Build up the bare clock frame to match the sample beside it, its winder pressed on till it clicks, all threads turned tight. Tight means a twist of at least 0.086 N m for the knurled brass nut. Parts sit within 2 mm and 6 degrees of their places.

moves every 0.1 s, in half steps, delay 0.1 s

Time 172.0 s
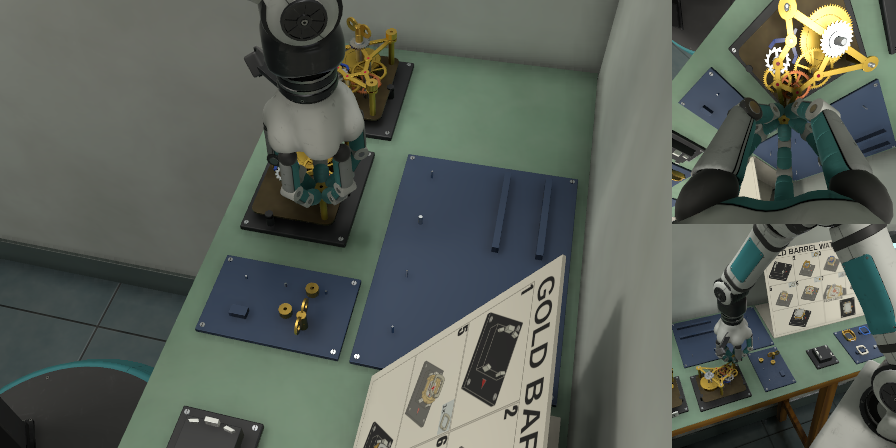C552 R488655387500600500589500454011t500487646i513497645m508511645r493511645l487496644e426512375

R496498498500604500500
R496498498500606500500
R496498498502606500500i494502496m494495496r503493496l503500499
R496498498502604500500
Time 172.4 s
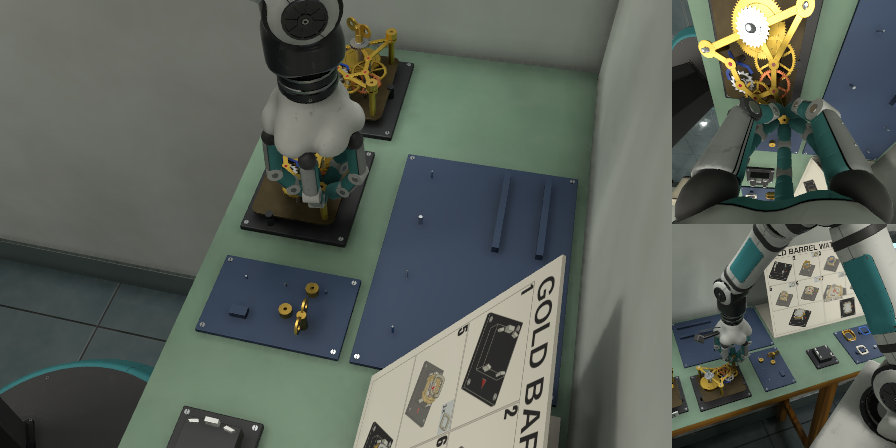C552 R488655387500600500530500405011t500487646i513496645m508511644r493511645l487496644e426512375

R496498498500604500500
R496498498500604500500
R496498498500604500500
R496498498500606500500t500503498i496502498m496497497r503495497l502500499
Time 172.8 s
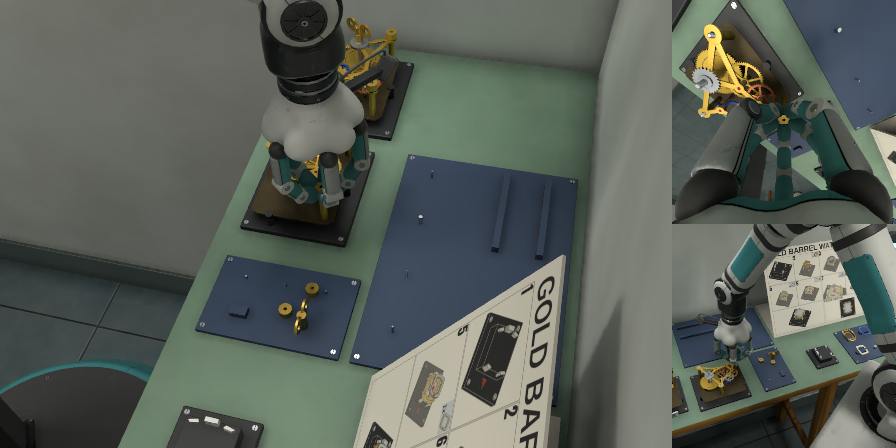C552 R488656386500600500454500411011t500486646i513496645m508510644r492511645l487495645e426512375

R496496498500606500500t500501499i499501499m499499499r501499499l501500499
R496496498500598500500t500500499i501500500m501501500r500501500l499500500
R496498500500560500500t500500499
R498498500500520500500i501500500m501501500r499501500
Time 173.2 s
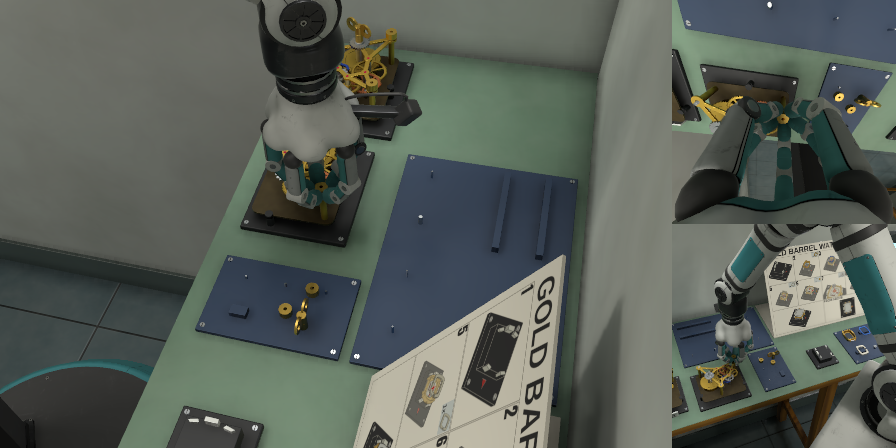C552 R487655387500600500409500458013t500484646i514496645m509511644r492511645l485495645e426512375

Rt500500499m501501500l499500500
R498498498500500500500t500501500
Rm500500501
R498498498500492500500t500501500m499499500l501500500
R498498498500456500500l502500500
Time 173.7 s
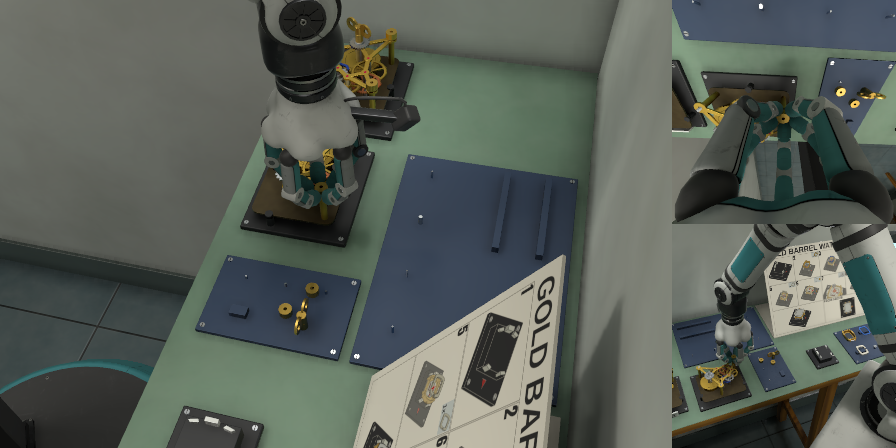C552 R487655387500600500410500457014t500484646i515496645m509512645r492512645l485495645e426512375

R498500498500418500500
R498500498500400500500
R498498498500396500500
R498498498500394500500
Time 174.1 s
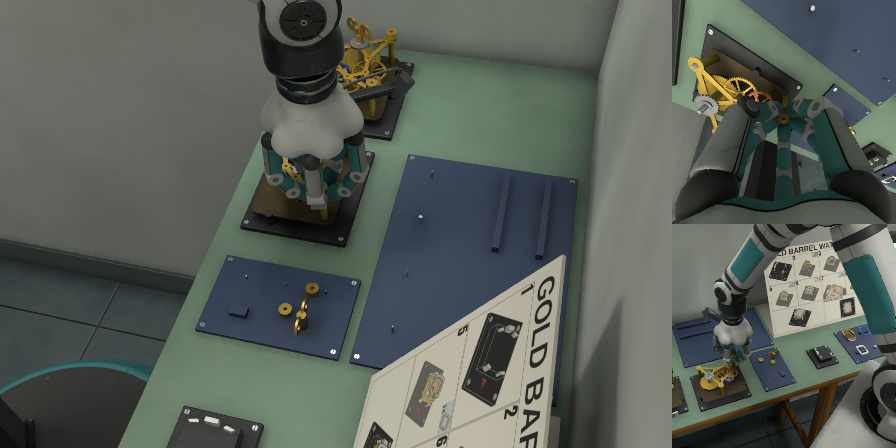C552 R487655386500600500458500409014t500484646i515496646m508511644r492512645l486495645e426512375

R498498498500394500500
R498498500500396500500i499500499
R498498500500396500500m500499500
R498498498500396500500
